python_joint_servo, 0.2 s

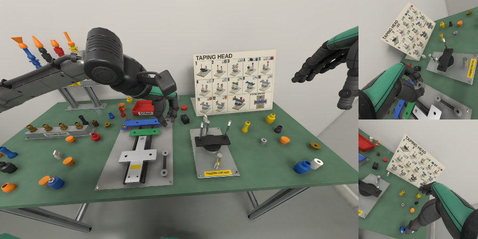R joints 104 66 -55 119 84 -96 42, 460 -223 276, -1 0 -100, 99 16 -1, 96, tips 15 -12 123, 21 106 124, 4 106 125, -13 107 122, -28 104 102. L joints 100 62 -69 134 76 -81 50, 427 119 165, -1 1 -100, -93 38 1, 11, tips 16 -33 124, 23 -61 125, 6 -59 124, -10 -43 56, -22 -41 51. Torso joints 203. Base. Head 12 31. Camera 165 19 404, 74 18 -65, 20 -98 -4
right.servo_j([1.806, 1.145, -0.957, 2.078, 1.472, -1.679, 0.728])
right.gripper.move(0.096)
right.move_thumb(0.015, -0.012, 0.123)
right.move_index(0.021, 0.106, 0.124)
right.move_middle(0.004, 0.106, 0.125)
right.move_ring(-0.013, 0.107, 0.122)
right.move_little(-0.028, 0.104, 0.102)
left.servo_j([1.738, 1.083, -1.211, 2.340, 1.328, -1.418, 0.872])
left.gripper.move(0.011)
left.move_thumb(0.016, -0.033, 0.124)
left.move_index(0.023, -0.061, 0.125)
left.move_middle(0.006, -0.059, 0.124)
left.move_ring(-0.010, -0.043, 0.056)
left.move_little(-0.022, -0.041, 0.051)
torso.move(0.203)
base.move(0.000, 0.000, 0.000)
head.move(0.208, 0.540)

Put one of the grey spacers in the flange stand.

right.servo_j([1.806, 1.145, -0.956, 2.077, 1.473, -1.678, 0.728])
left.servo_j([1.797, 0.852, -1.243, 2.234, 1.267, -1.518, 1.033])
left.gripper.move(0.000)
left.move_thumb(0.016, -0.039, 0.123)
left.move_index(0.022, -0.055, 0.123)
left.move_middle(0.006, -0.056, 0.124)
left.move_little(-0.021, -0.042, 0.052)
